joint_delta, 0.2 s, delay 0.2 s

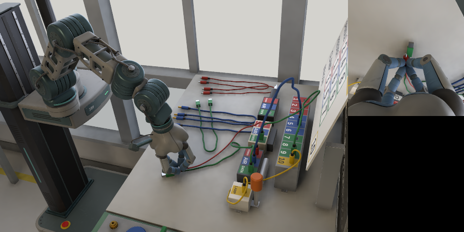R joints 53 -35 38 85 -12 52 -92, 625 -226 896, 12 10 -99, 8 99 11, 6, tips 0 -15 156, 14 0 156, 0 10 154, -12 0 154. Torso joints 580. Base. Camera 983 -901 1634, -37 72 -59, 92 38 -12

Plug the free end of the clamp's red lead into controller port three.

R546406393679550410670494t500505497i491500495m500493496r507500496 B500500500
